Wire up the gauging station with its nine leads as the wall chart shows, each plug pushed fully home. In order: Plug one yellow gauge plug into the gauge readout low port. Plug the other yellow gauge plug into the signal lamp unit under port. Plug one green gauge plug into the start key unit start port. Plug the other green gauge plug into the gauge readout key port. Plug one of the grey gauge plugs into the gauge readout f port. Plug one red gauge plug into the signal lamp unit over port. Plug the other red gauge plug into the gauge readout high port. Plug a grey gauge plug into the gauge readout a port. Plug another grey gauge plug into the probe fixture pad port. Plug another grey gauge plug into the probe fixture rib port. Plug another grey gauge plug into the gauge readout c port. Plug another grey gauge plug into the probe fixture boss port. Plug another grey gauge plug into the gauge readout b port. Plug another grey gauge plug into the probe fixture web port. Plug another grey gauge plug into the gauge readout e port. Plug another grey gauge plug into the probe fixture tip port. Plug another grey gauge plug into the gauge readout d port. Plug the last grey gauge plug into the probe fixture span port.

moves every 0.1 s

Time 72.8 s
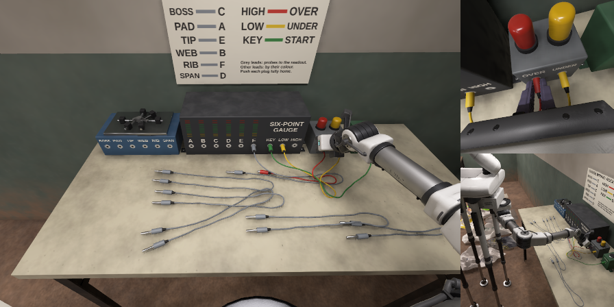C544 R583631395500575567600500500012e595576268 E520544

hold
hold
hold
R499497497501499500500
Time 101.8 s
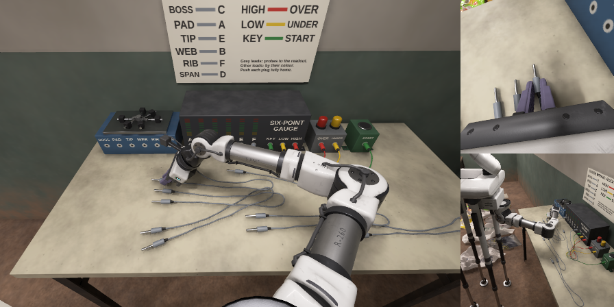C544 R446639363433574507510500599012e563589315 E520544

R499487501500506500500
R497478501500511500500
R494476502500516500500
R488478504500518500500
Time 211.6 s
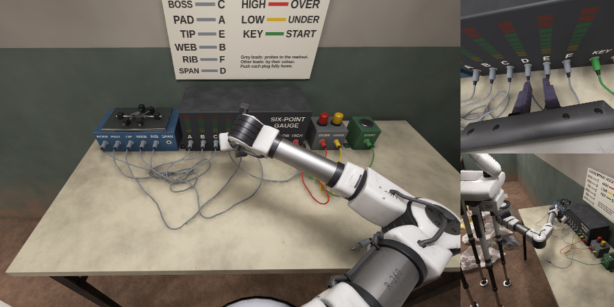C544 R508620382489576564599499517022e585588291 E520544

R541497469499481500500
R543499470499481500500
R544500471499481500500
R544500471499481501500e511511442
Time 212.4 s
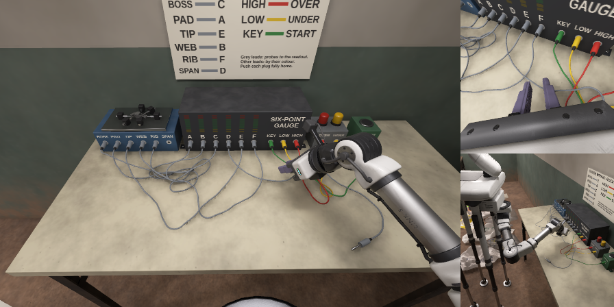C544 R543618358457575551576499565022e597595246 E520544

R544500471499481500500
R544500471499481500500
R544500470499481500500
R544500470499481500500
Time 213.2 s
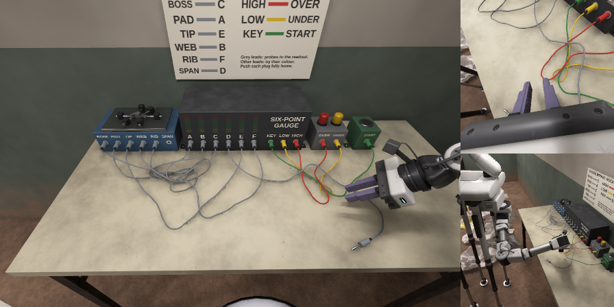C544 R578617335437574524535499594022e596597236 E520544

R544500470499481500500e505473505
R543503470499481500500e506460505
R537505473499483499500e504460504
R523511480499487499500e502473504
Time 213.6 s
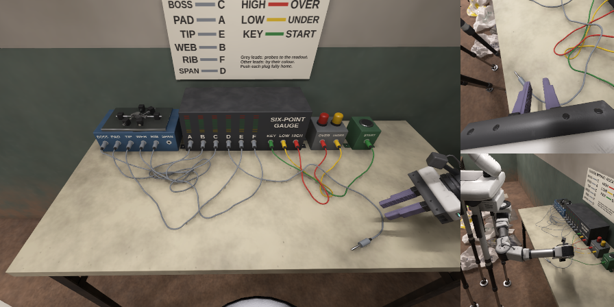C544 R596618322433574507509499600022e598584238 E520544

R511514487499491500500e501485504
hold
R501503499
hold
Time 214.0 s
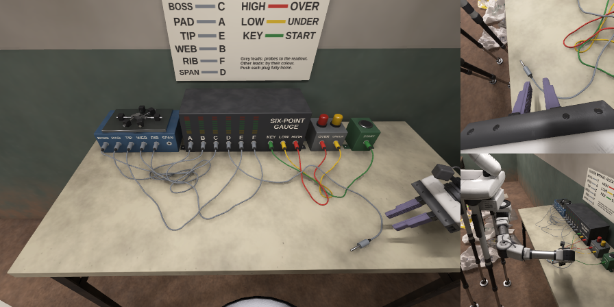C544 R600623318432574499498499600022e598582239 E520544

hold
hold
R492504496500493499500e500494500
R485509492499487499500e501489501
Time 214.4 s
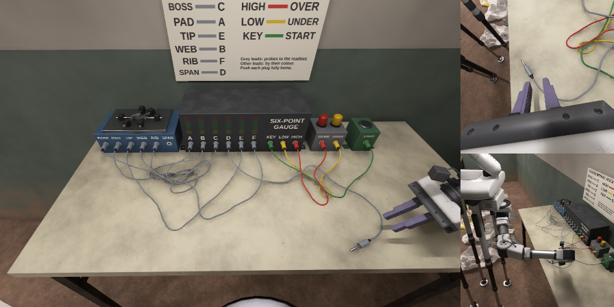C544 R598625317433574495492499600022e598582239 E520544

R480512490499483500500
R479513489499482500500
R479513490500481500500
R480515490500482500500
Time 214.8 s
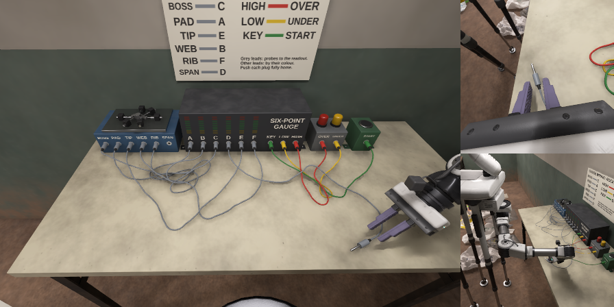C544 R589630313437575478467500594022e598581240 E520544

R485518492499487500500
R491521495499493500500
R496517498
R498511500
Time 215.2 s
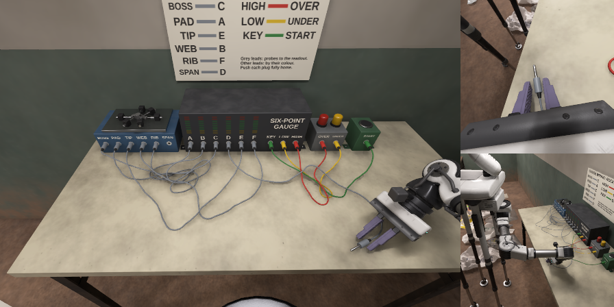C544 R586637311439574472458500591022e598584241 E520544

R500505500
hold
hold
R500502500500500500478
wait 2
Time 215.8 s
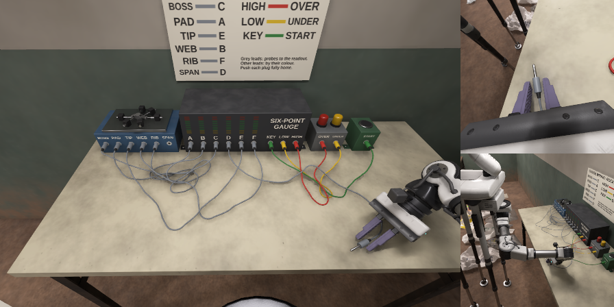C544 R586638311439574472458500591022e598585241 E520544

hold
hold
hold
R499493499
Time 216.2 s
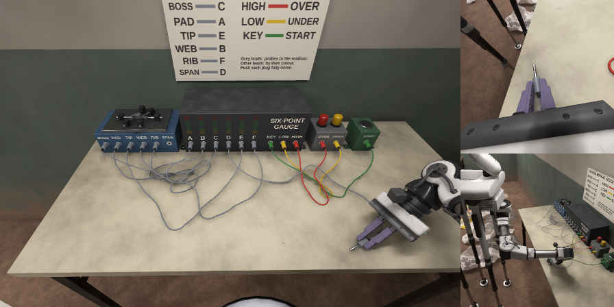C544 R586638311439574472458500591012e598585241 E520544

R497479499
R487467500
R472466500
R458474500
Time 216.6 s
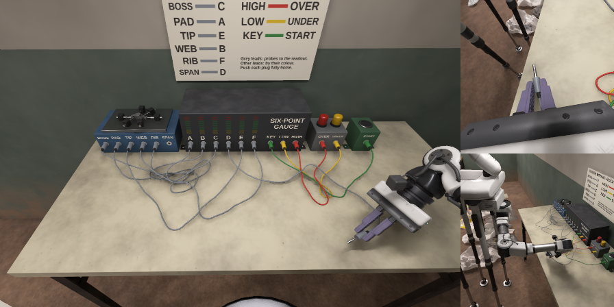C544 R578625311440575472458500591012e598580240 E520544

R450486500e497451498
R447495500e497453500
R446499500e498477500
R445501501e500498502
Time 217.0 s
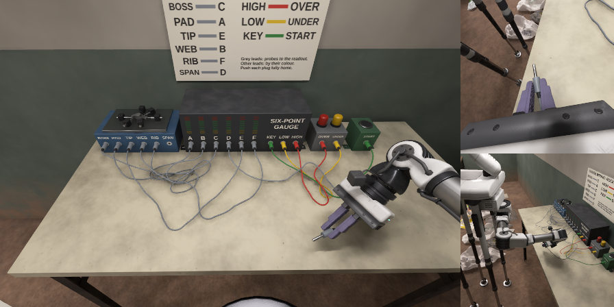C544 R556623311440575472458501591012e597567239 E520544

R446501501e500498507
R447500501501503500500e500498505
R451501502501508500500e500499501
R455501502501513501500e499497497
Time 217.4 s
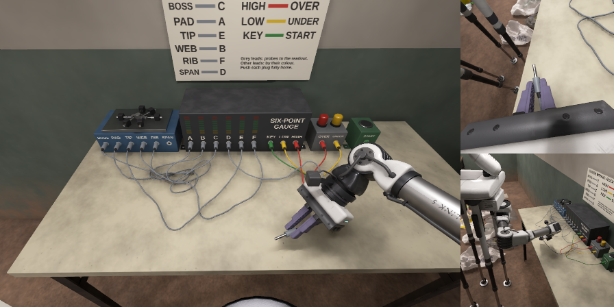C544 R534623311438575476464501593012e597566241 E520544

R458501503501517501500
R460500504501519501500
R461500505501519500500
R462500508501519500500
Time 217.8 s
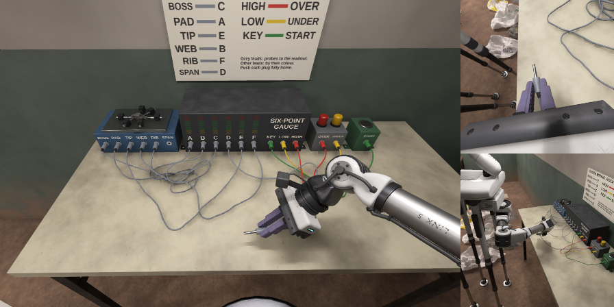C544 R520623312435575490486500599012e597564238 E520544

R463500512501520501500
R464500517501520501500e496480514
R465500522501519500500
R468501524501518500500
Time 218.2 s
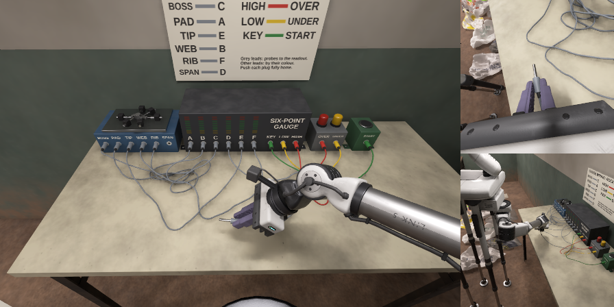C544 R505623319434575508513500599012e595555244 E520544

R474501523501516500500e492476529
R482500518501512501500e493484522
Re496494511
R498499503
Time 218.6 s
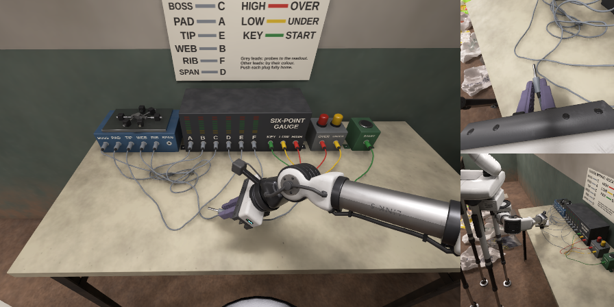C544 R497623325436574519529500596012e592548253 E520544

hold
hold
hold
R491501510500505499500e498498515
R482501521500510499500e493492530
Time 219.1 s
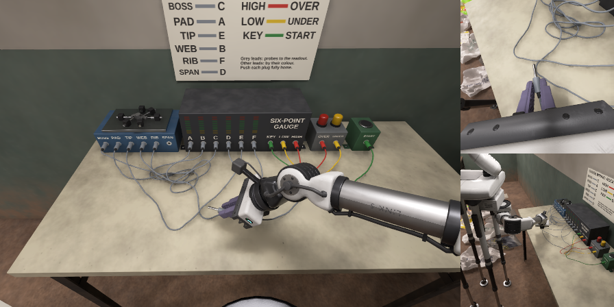C544 R496623326436574520530500595012e592548255 E520544

R475501528501514500500e484477540
R475500529501517500500e472460543
R476499525501517500500e465455541
R478499521501515500500e472472535
